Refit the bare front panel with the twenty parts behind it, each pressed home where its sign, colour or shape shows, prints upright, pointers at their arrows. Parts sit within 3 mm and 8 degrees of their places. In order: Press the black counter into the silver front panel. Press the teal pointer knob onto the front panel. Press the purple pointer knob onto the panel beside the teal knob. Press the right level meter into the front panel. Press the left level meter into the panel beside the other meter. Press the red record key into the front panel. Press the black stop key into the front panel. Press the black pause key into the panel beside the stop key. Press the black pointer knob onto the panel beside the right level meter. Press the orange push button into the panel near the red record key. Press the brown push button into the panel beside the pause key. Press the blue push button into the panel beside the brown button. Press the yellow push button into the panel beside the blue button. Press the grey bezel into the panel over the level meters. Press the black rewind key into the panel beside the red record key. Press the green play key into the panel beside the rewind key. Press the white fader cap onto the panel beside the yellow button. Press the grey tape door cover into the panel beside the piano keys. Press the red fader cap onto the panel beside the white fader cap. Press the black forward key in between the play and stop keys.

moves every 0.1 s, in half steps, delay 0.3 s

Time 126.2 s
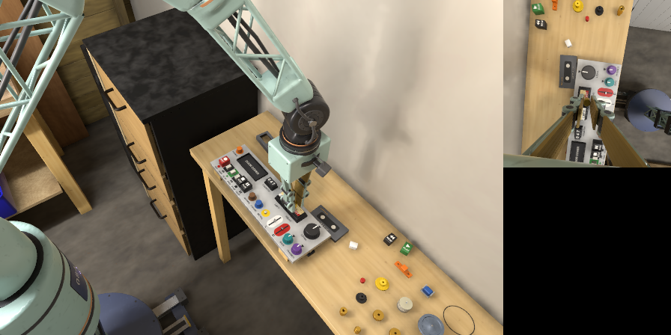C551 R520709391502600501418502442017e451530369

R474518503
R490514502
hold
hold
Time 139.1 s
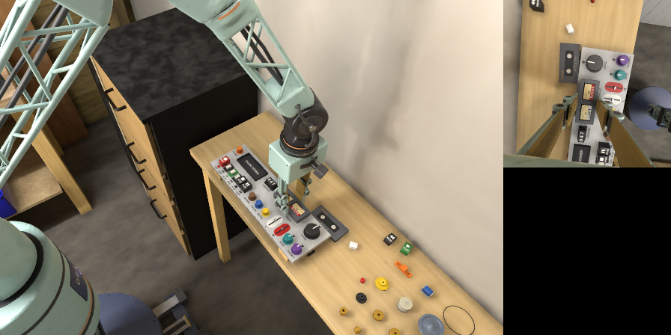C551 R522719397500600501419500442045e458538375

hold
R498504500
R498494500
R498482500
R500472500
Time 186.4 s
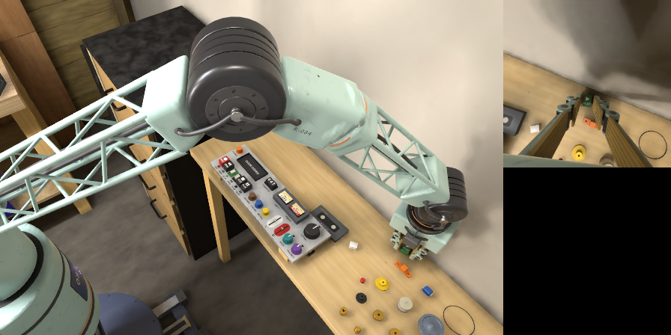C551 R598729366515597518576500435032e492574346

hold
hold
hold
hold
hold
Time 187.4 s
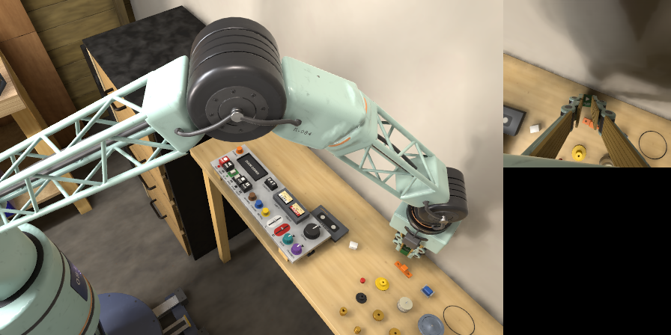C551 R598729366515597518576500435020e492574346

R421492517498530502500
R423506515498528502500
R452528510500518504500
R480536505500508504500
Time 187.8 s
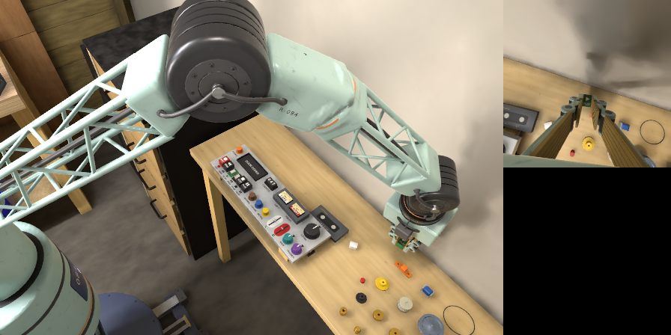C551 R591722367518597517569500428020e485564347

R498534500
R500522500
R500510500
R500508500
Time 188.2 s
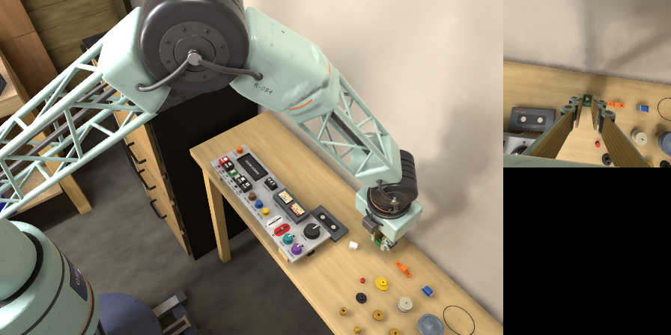C551 R580726370520597513558499419020e481559350

hold
hold
hold
hold
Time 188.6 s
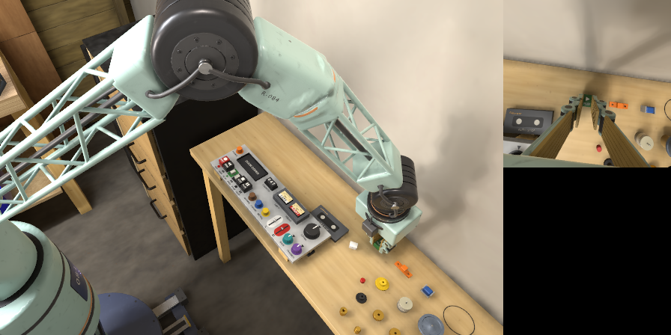C551 R580729370519597514558500419020e483561350

R500500500500500500512
hold
hold
hold
R500486500
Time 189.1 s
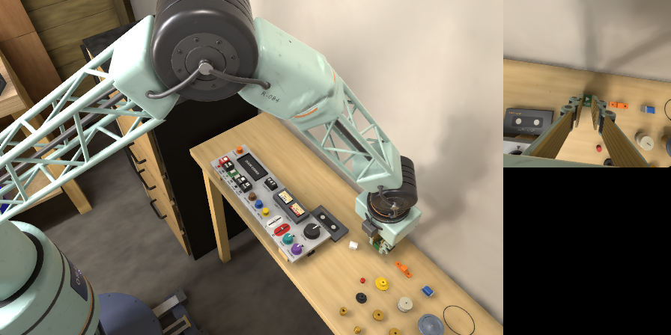C551 R580729370520597514558500419025e483561350

R500462500
R500446500496486500500
R502446500490462500500
R502460500484440501509
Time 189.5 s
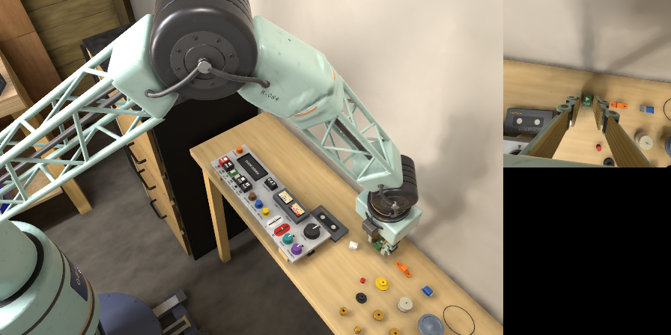C551 R580727370520597514558500419032e483560350

R504474500480426503500
R506484502480420503500
R506490502482418505500
R504492502484416505500
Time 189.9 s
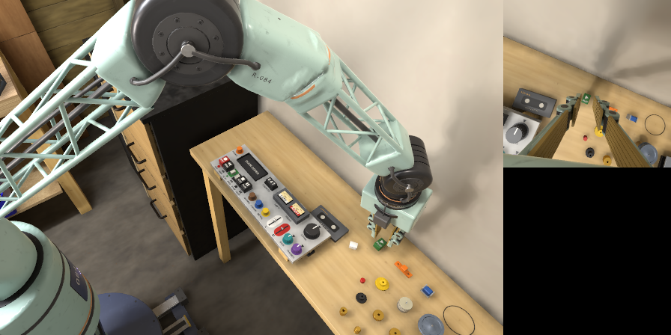C551 R580717370516598511581494442032e479556351

R504494500486416505500
R504496500488422506500
R504500500490430506500
R502502500492442506500
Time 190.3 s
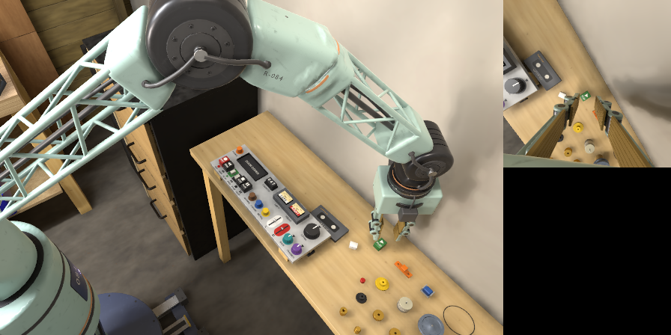C551 R581715370507600505600493501041e481559353

R502500500494456506500
R500500500496470504500
R500502500498484502500
R500502500500494500500
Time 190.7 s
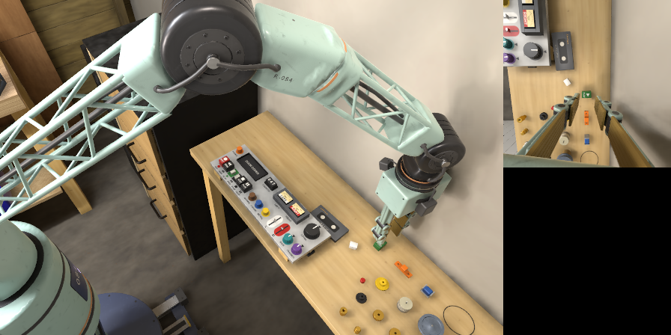C551 R582714370501600501588499548041e484563356

R500500500500498500500
hold
hold
R500522500
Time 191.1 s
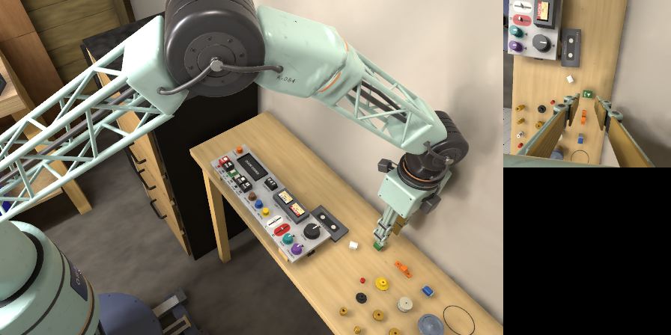C551 R582714370500600500582500558041e485565357

R500542500
R500556500
R500550500
R500540500
R500532500
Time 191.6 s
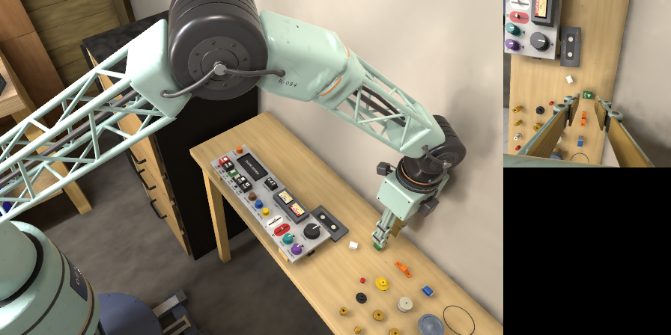C551 R582719370500600499582501558041e486567357

R500520500
R500514500
hold
hold
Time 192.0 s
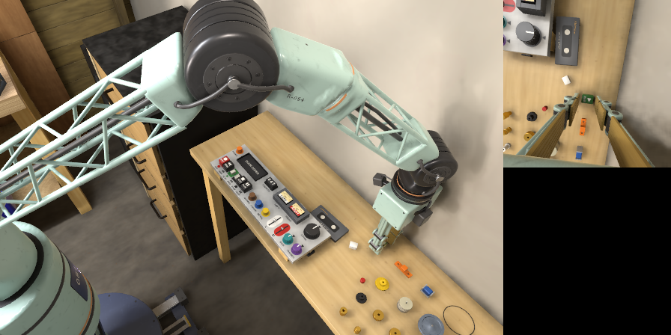C551 R582728370499600499582501558041e489572357

hold
R500500500500500500479
hold
hold
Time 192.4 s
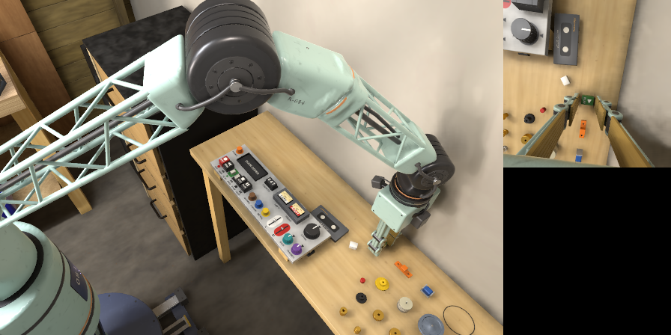C551 R582730370500600499582500558041e490573357

hold
hold
hold
hold
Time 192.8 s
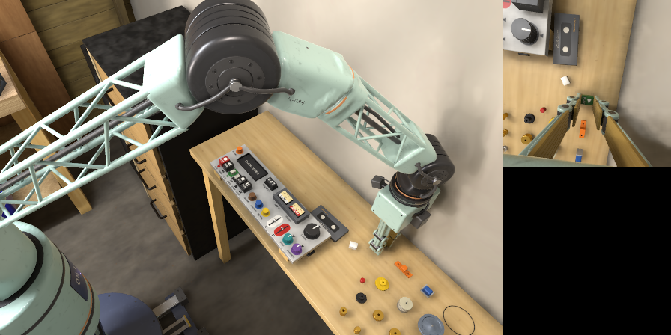C551 R582730370500600499582500558030e490573357

hold
R500474500
R496448502
R469430517
R441436536
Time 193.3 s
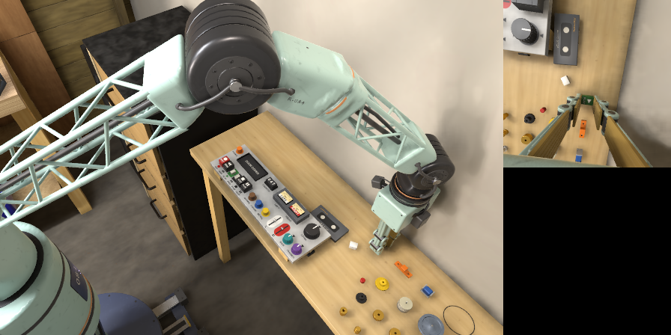C551 R582730370500600499582501558029e490573357

R412448551
R400460556
R394474560
R392480562
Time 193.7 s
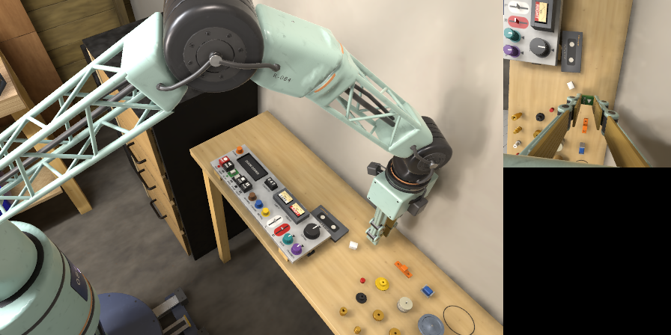C551 R576718373501600500582499558029e482561359

R390486562
R390488562
R390490562
R388492564
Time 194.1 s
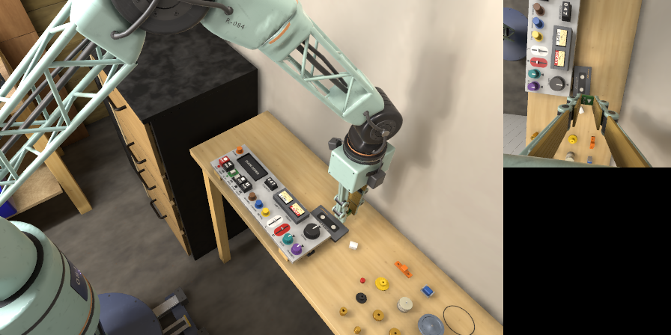C551 R554711386502600499582499558029e468546366

R390496564
R390498564
R388502562
R390502562
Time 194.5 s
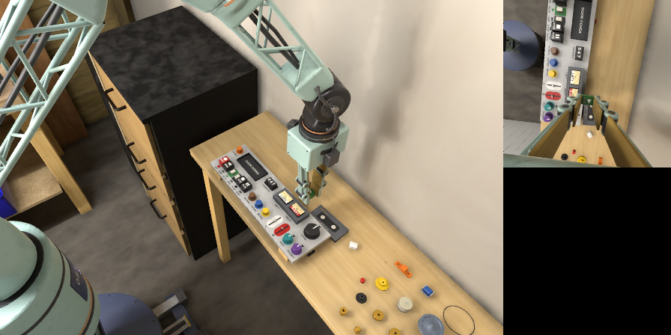C551 R530709399502600499582499558029e455535374

R392506562
R392508562
R400510556
R414512549
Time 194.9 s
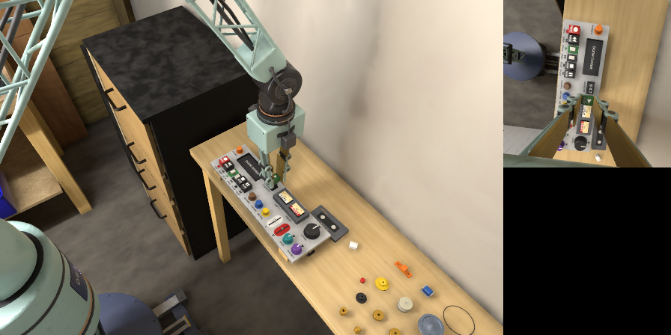C551 R507709412502600499582499558029e443528383

R433516538
R451518530
R471516515
R490510508
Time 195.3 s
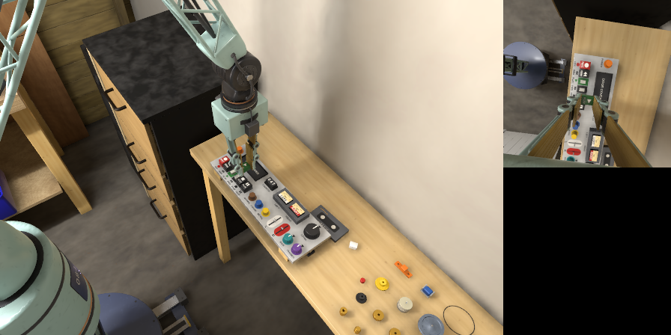C551 R486710424502600499582499558029e433525392

hold
hold
R500502500
hold
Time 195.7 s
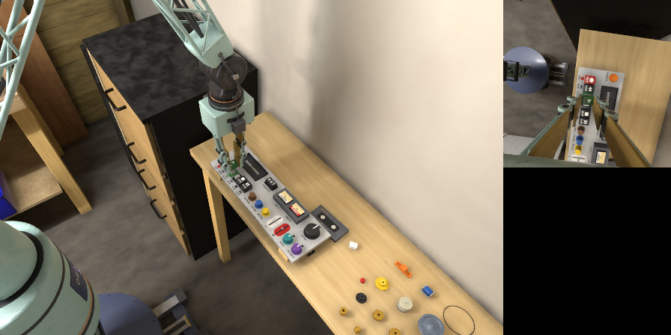C551 R479713428500600499581500558029e432526396

R500500500
hold
hold
hold
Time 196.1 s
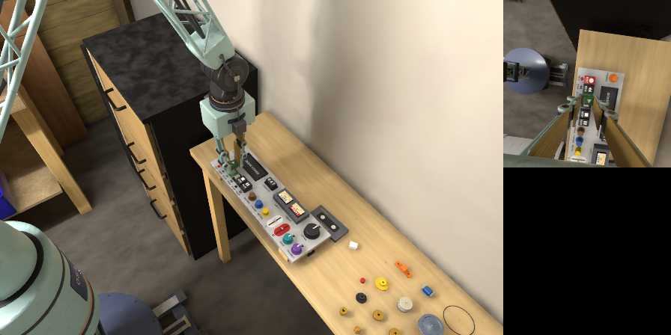C551 R479714428500600499582501558029e432526396

R500512500
R500522500502498500500
R502522500
R500516498
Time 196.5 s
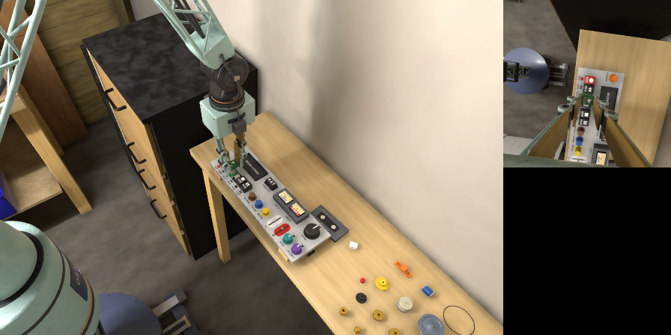C551 R479714428500600499582500558029e432526396

R500512500
R500512500
R500510500
R500512500
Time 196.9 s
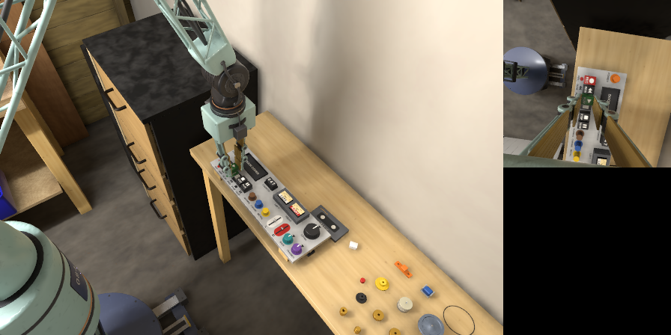C551 R479718428500600500581500559029e435528397

R500514500
R500512500
hold
hold
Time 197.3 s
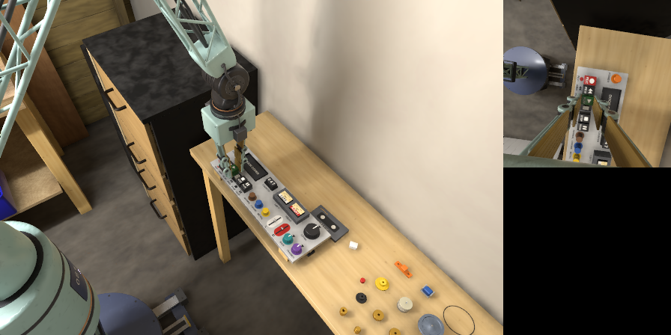C551 R479720428500600500581500559029e436529398

hold
R500506500
R500510500
R500516500
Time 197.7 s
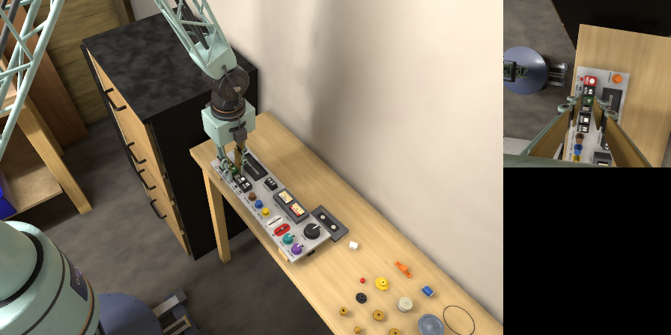C551 R479721428500600500581500558029e437530398

R500520500
R500526500
R500530500
hold
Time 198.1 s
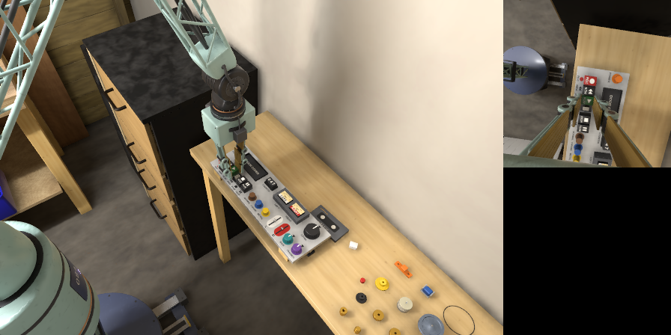C551 R479721428500600500581500559029e437530399

hold
R500516500
R500504500500500500510
R500502500500500500508
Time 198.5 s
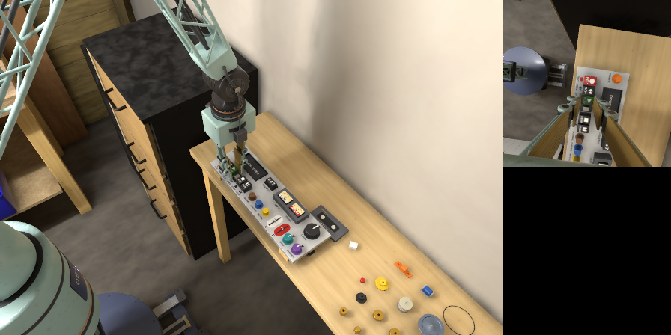C551 R479721428499600500581500559029e437530398

hold
R500500500
R500494500
R500474500
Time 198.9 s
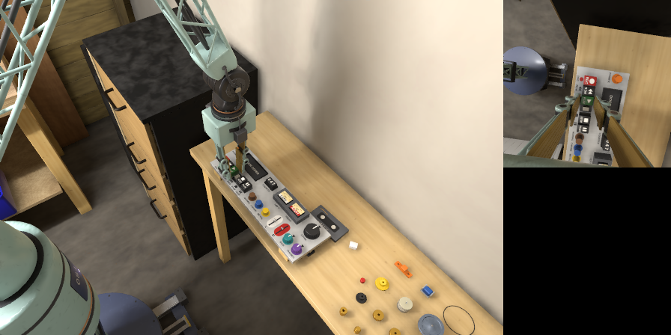C551 R479721428499600500581501559039e437530398

R506454496500502500489
R533450479498516500500
R566460458496532502500
R592476443496536502500
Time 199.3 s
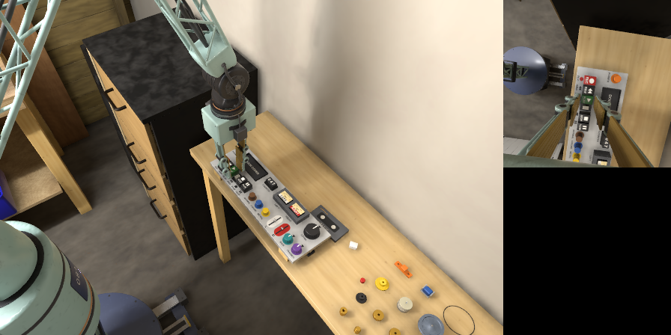C551 R479718428500600500581500558034e436529397

R598484438496534502500
R600492436494532500500
R602496434494530498500
R602498434494528498500
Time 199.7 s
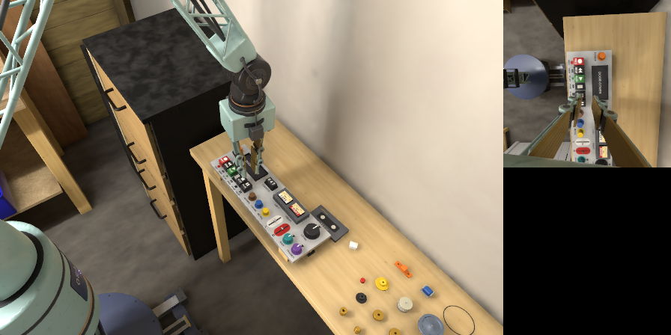C551 R493710419498600499591502540027e437526389

R602498434494528498500
R602500436492530496500
R600502436492530496500
R602504436494528496500
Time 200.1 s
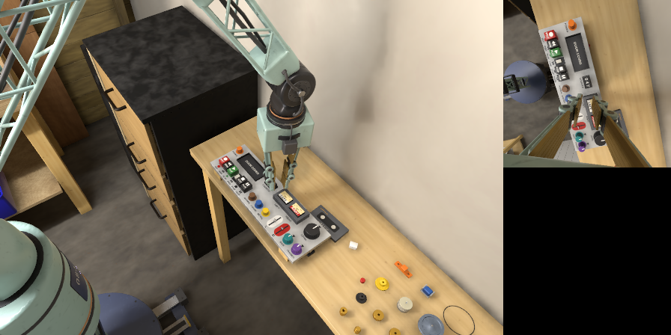C551 R515708405496600496598505519027e448531381

R603508434494528496500
R603510434492530494500
R600512438492530494500
R592512443494528494500
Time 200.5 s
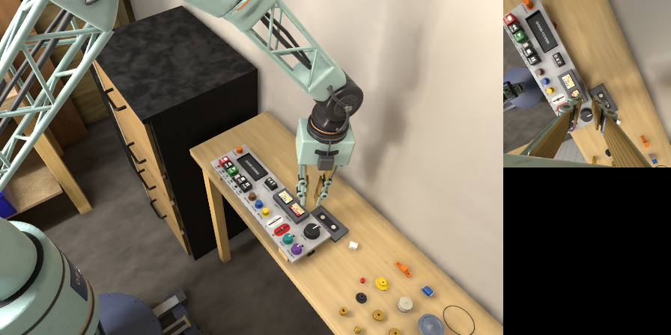C551 R536708392495600494600505498027e460539373

R580516449494526494500
R562520460494522494500
R545520472494520494500
R525516485494514494500
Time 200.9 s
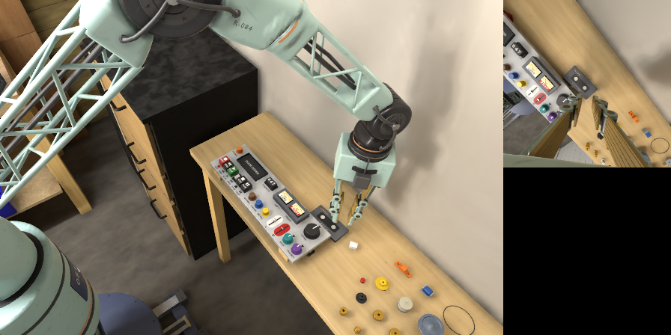C551 R556710379494599491597504476027e471550366

R510510494496508496500
R502506500
hold
R500500502
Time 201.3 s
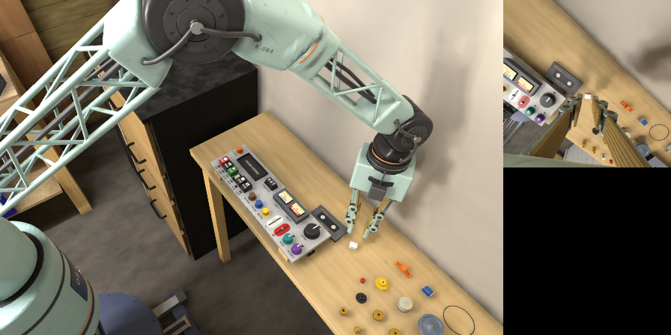C551 R564714373494599489593502464027e478557364

hold
hold
hold
R500522500500502500500
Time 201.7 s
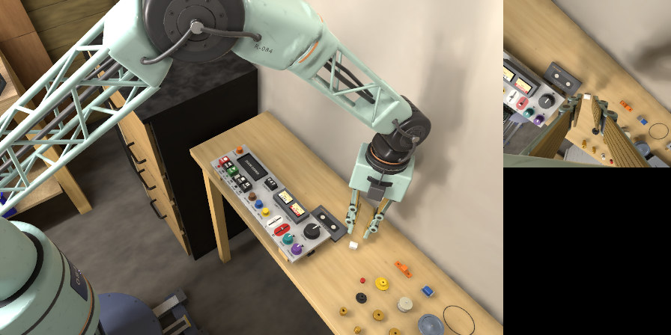C551 R564714373495599489593500463027e478557364

R502544500
R502558500500502500500
R502550500
R500540500
R500532500
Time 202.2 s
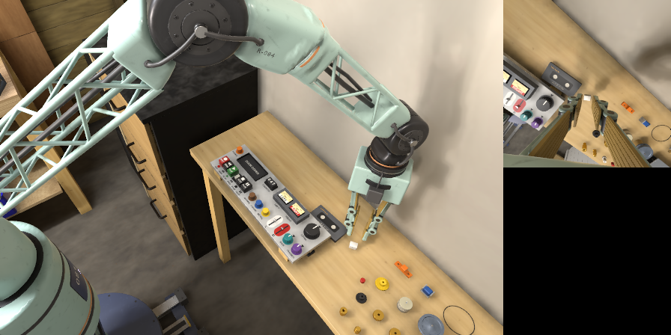C551 R564719373495599489593501462027e480560365

R500522500
R500514500
R500506500
hold
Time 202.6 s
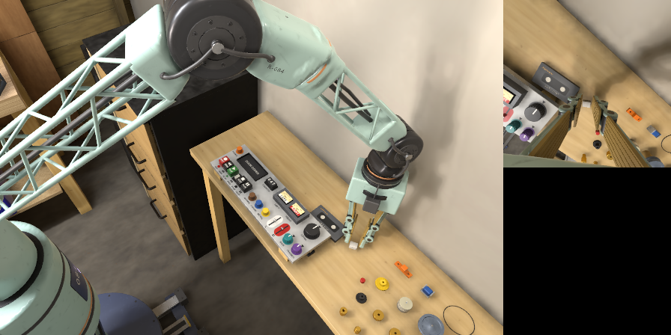C551 R565728373495599489592501462026e483565365

R500500500500500498485
hold
R498500500500500500500
hold
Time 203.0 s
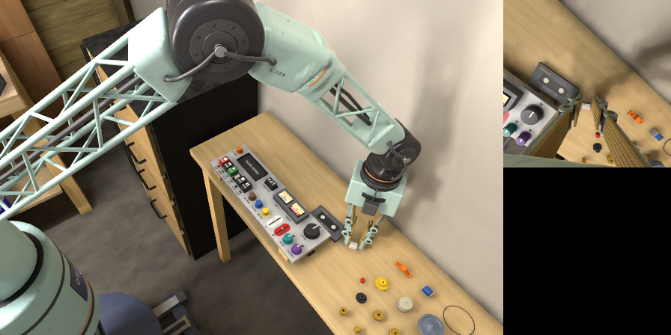C551 R565730374495599489592500462027e484566365

hold
hold
hold
hold
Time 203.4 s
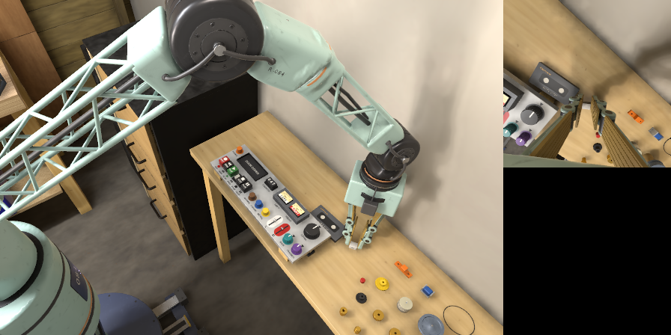C551 R565730374495599489592500462020e484566365

R500478500502500498500
R498460498508500496500
R492458490522500491500
R489474478537502485500
R483486469541502485500
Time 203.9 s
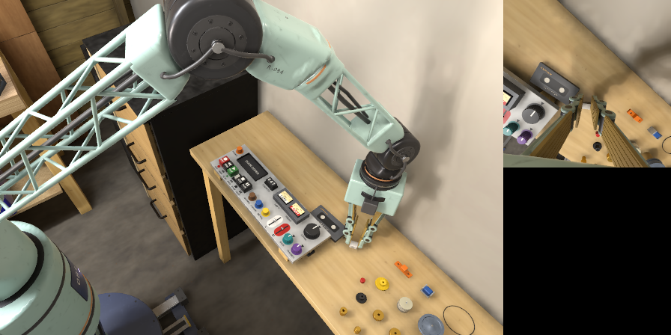C551 R565727374496599489592499462020e483564365

R483488467539502485500
R485494469534502487500
R485494469532500489500
R485496471530500489500
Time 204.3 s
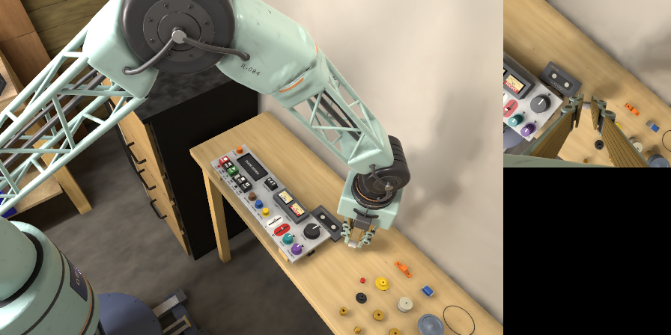C551 R562722369507599512592498461020e477553353

R483498471530500489500
R483500469530500489500
R483498467530500487500
R481500467534502487500
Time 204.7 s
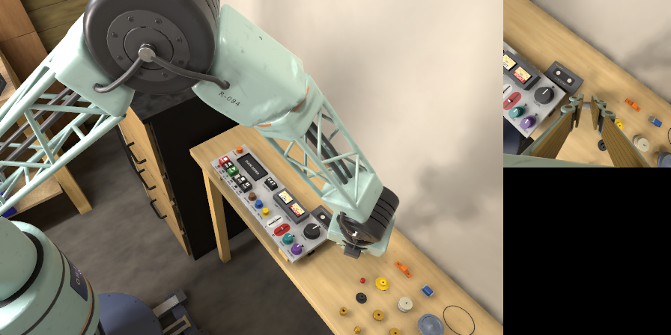C551 R558721364515593532592499460020e474548338

R479500461539502485500
R480502457543500482500
R478504457547500480500
R476506455551500480500
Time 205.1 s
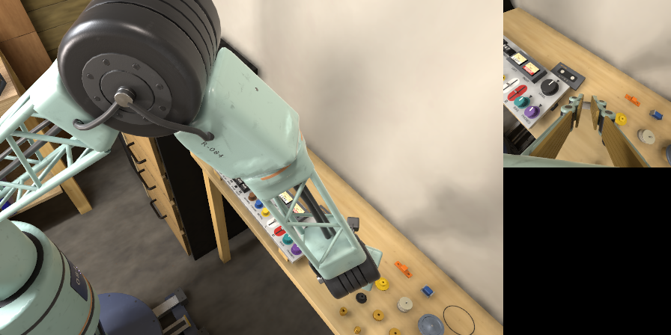C551 R554721357524582551591499459020e474549324

R479510459551500480500
R483514465549498482500
R489524478537500485500
R494532490522500491500
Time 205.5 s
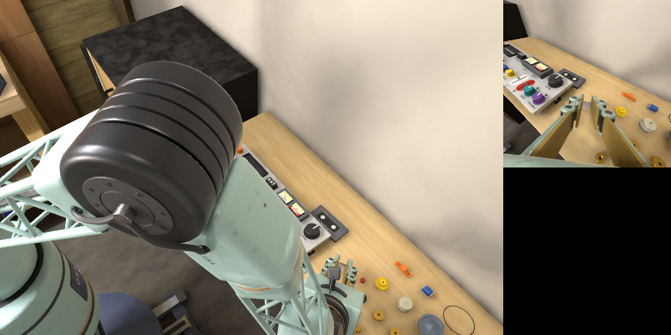C551 R549721348535559573591499458020e478560302

R498532498
R500524500
R498514500500500500500
R498508500
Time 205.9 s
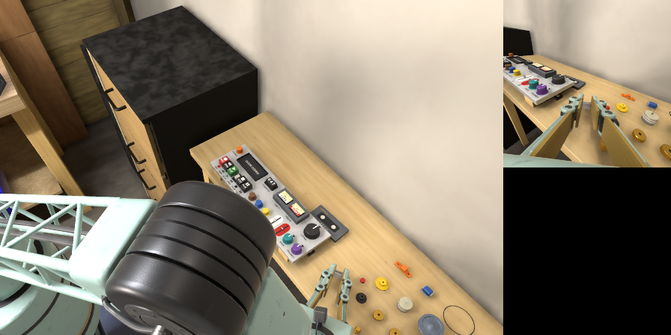C551 R547727344538538584591500458020e485579285

R500506500
hold
hold
R500502500500500500512
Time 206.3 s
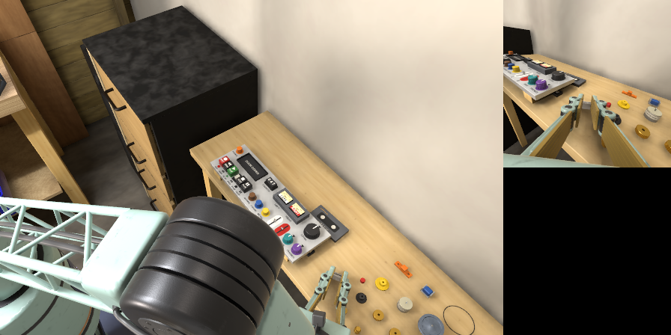C551 R547729344539537584591500458020e486583284

hold
hold
hold
R500490500
